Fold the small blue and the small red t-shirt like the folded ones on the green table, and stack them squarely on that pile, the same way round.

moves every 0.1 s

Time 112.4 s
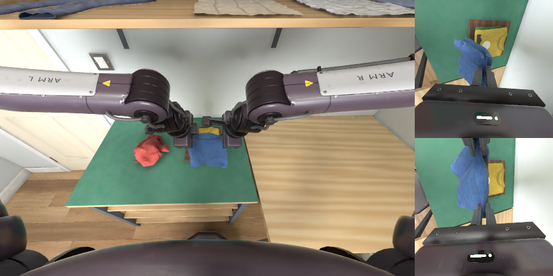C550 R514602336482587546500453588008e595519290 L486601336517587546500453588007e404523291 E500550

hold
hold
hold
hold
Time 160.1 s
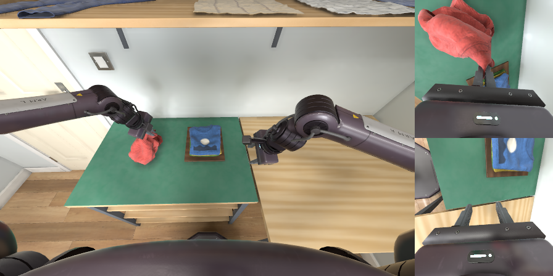C550 R544619327484593533496466594055e621557273 L432627364512591539528459587004e387536280 E500550

L499457483511501496500
L500456480512502495500
L500456476512502495500
L501455474513502496500
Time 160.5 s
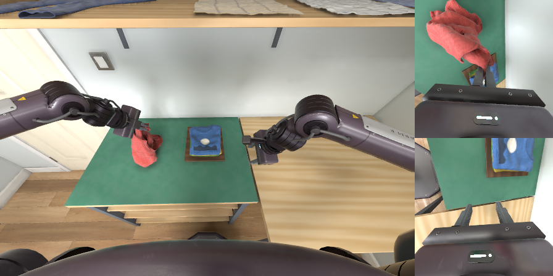C550 R545619327484593533496466594055e621557273 L432607355520582555527442577004e375538260 E500550

L502455474513502496500
L502455475512502495500
L504455476512502495500
L506455476512502495500
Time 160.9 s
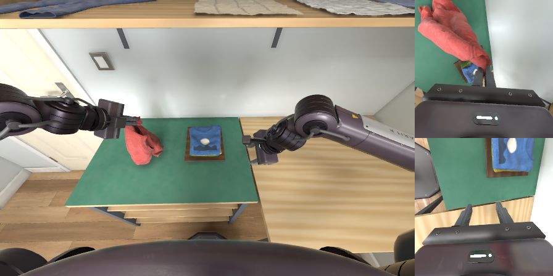C550 R545619328484593533496466594055e621557273 L433587344526568568524427563004e370549240 E500550

L508456476511503496500
L510456476510503496500
L512457477510503495500e502520483
L512458479510503495500e502520487
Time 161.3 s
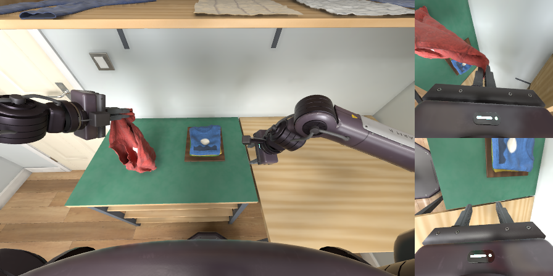C550 R544619328484593533496466594055e621557273 L436571335533556576522417552004e370559229 E500550

L511462483510503496500e503512493
L508475490506502498500e500507498
L505484495504501498500e501502502
L504487497503501498500e500503501
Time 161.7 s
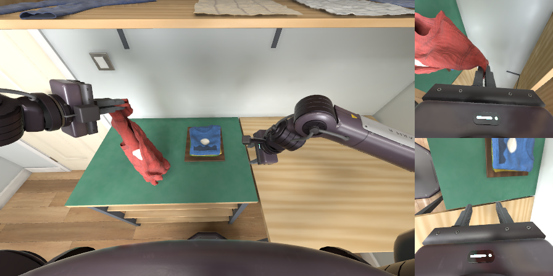C550 R544619328484593533496466594055e621557273 L440558331538546581519411542004e370563227 E500550

L503487497503501499500e500504504
L502488497503501499500e501510509
L503488496503501499500e502516515
L506481495504502498500e502509516
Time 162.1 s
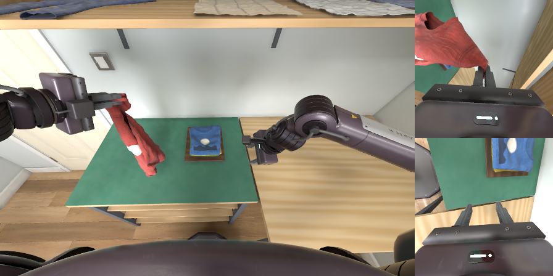C550 R544619328484593533496466594055e621557274 L441554330539542582518409538004e371568231 E500550

L509472495505503497500e499494507
L510468495506503497500e497484499
L511468494506503497500e497482498
L510470495506503497500e498483498
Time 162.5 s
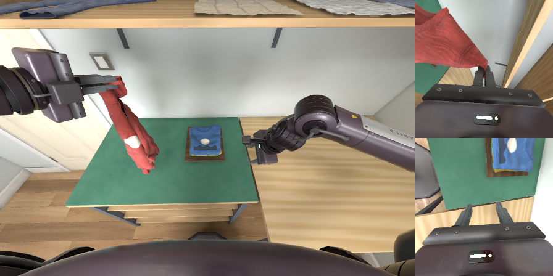C550 R544619328484593533496466594055e621557273 L446539328545533583515406529004e370563233 E500550

L509472497505503498500
L508476499505503498500
L507479499504502498500
L505485498503501498500
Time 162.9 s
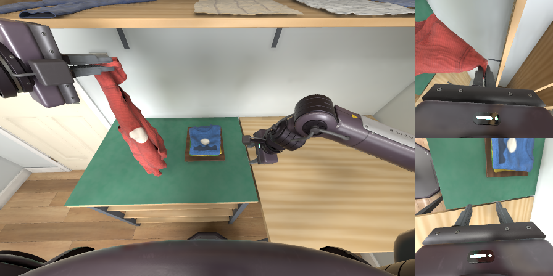C550 R545619328484593533496466594055e621557273 L449530328549527583514404523004e370557233 E500550

hold
L501498498
hold
hold
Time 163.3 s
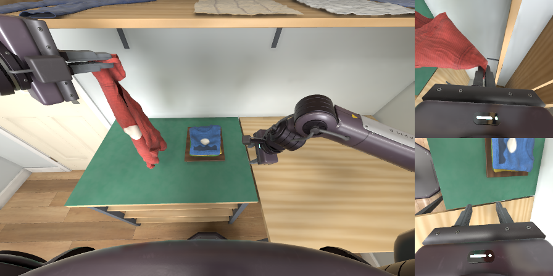C550 R544619328484593533496466594055e621557274 L449529328549526583513403522004e369557233 E500550

hold
hold
hold
hold
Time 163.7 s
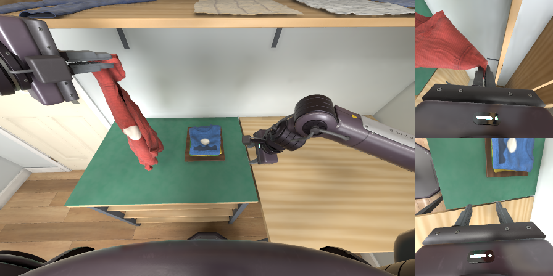C550 R544619328484593533496466594055e621557273 L449529328549526583513403522004e369557233 E500550

hold
hold
hold
hold
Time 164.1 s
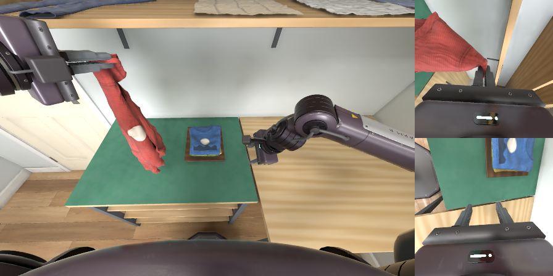C550 R544619328484593533496466594055e621557273 L449529328549526583513403522004e369557233 E500550

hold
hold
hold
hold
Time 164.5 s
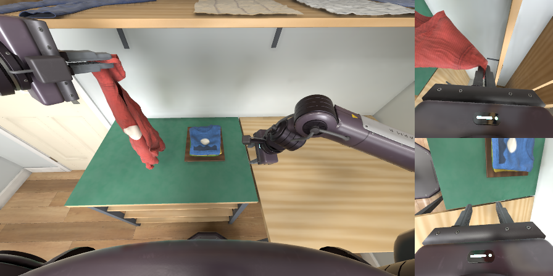C550 R544619328484593533496466594055e621557273 L449529328549526583513403522004e369557233 E500550

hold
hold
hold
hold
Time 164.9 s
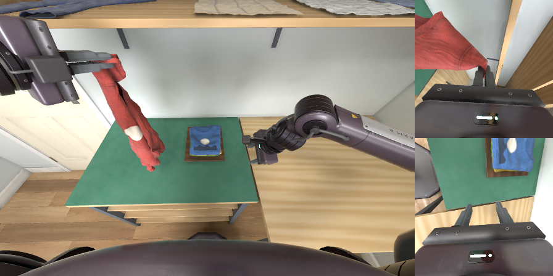C550 R544619328484593533496466594055e621557273 L449529328549526583513403522004e369557233 E500550

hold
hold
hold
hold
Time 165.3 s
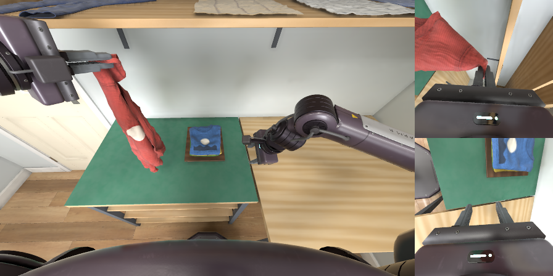C550 R544619328484593533496466594055e621557273 L449529328549526583513403522004e369557233 E500550

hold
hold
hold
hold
